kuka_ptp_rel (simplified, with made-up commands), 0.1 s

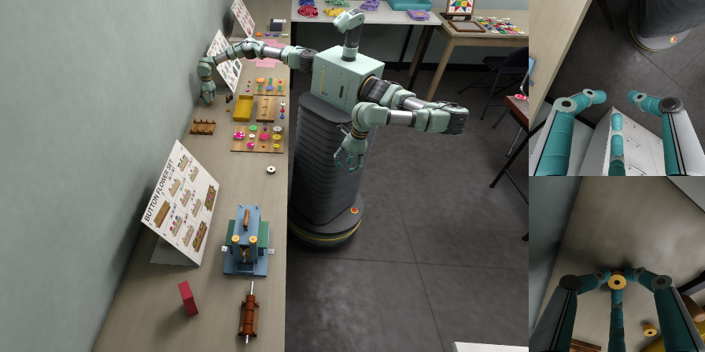R joints 88 78 -115 51 -96 81 -9, 353 -729 17, 0 0 -100, -71 70 0, 21, tips 0 -18 147, 16 10 147, -17 9 146. L joints 130 67 -119 121 -103 103 -140, 391 328 235, 4 -8 -100, -93 -37 -1, 36, tips 0 26 147, 22 -13 146, -23 -13 147. Torso joints 339. Base. Camera 1222 795 1056, -47 -54 -70, -76 65 0

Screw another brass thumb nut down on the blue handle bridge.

R: PTP_REL {A1 2.04, A2 0.66, A3 -0.02, A4 0.87, A5 -2.07, A6 1.87, A7 -0.09}
R: GRIP(6.7)
L: GRIP(35.5)
